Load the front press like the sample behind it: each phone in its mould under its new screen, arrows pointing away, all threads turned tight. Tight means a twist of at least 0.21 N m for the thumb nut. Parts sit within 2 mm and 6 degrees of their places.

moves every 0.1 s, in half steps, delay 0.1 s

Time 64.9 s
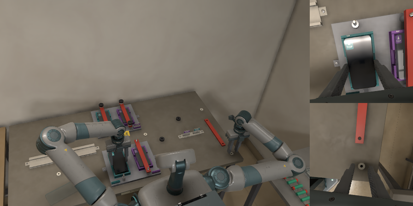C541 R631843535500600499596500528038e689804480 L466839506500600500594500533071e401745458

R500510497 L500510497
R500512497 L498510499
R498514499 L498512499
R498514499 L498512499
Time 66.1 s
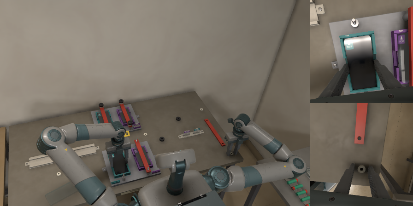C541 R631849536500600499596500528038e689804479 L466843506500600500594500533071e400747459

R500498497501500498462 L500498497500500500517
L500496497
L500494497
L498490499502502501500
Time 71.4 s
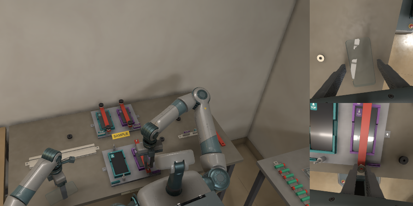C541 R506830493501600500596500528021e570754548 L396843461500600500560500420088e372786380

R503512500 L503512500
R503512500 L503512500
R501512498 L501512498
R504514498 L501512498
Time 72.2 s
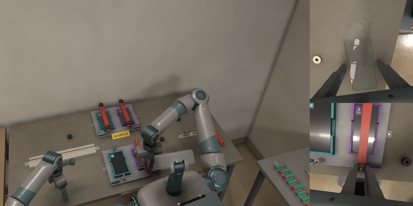C541 R506835493500600500596500528021e569757549 L396848461501600500560500420088e372788380

hold
hold
hold
R504500498500500500521 L503498500502500501460
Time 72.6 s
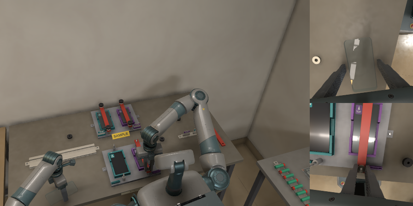C541 R506836493500600500596500528021e569758549 L396849461500600500560500420088e372788380

R504498498 L503498500502500501460
R501496498 L503498500500500500460
R503490500 L503498500500500500490
R506476502 L503498500500500500490
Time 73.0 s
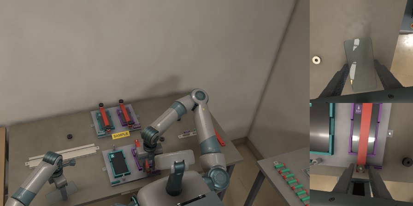C541 R507836493500600500596500528042e569758549 L396849461500600500560500420071e372788380

R514460508 L503494500502498501490
R536450525 L505484503500494500500
R559448544 L512470511500486500500
R585456563 L531460532500472500500
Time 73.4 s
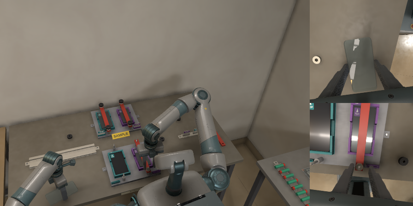C541 R508831495500600500596500528042e573755549 L396848461500600500561500421071e372788380

R605468574500498500500 L554456555499460502500e496438575
R613480582 L575458575499452502500e499422605
R617488585 L588462587500448500500e507416622
R617496585498498499500 L599468589500448500500e514418630
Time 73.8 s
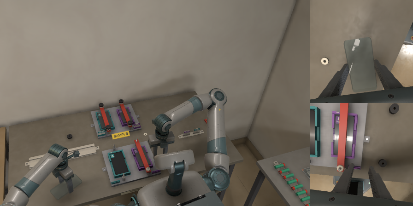C541 R523825506499600500596500529042e596757550 L403842469500600500575500434071e371779391

R618500583 L604472588501448498500e525422635
R618504583 L611474586501448498500e532426635
R618508586 L616478582503448500500e542430635
R618510586503498500500 L620480577502448501500e550432633
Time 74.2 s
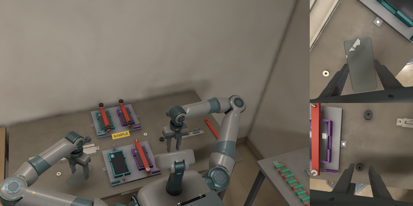C541 R542825521499600499595501530042e623766547 L419837484500600500591500459071e374766412

R618512586 L621482571500448500500e558436629
R617514585 L625484566501448498500e566440625
R615516583 L625486562501448498500e574442621
R615516583 L627490555501446498500e582446616
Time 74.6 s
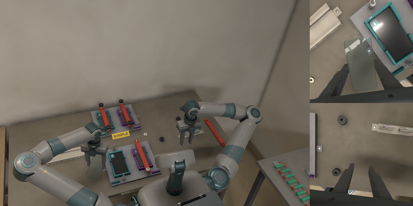C541 R562827535499600499595501531042e645777538 L439835497499600500599501488071e384754434

R615518583501498498500 L626494550501444498500e586450610
R614520585 L607502539501446498500
R614520585 L582510526501452498500
R612522584 L547518513501468498500
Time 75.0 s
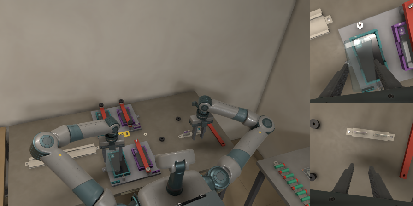C541 R581830550499600499595501532042e660785528 L460834506499600499598501519071e397745453

R612522584 L519524504
R610524583504498498500
R609528582 L500510497500498500500
R596530572
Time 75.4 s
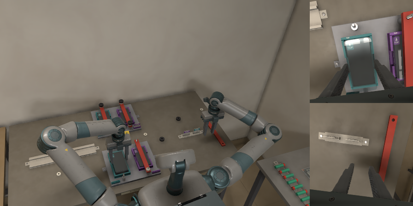C541 R600834564499600499595501532042e668790520 L466837508500600500595500533071e401745458

R578532560501498498500
R548532539
R522530521
R505520506
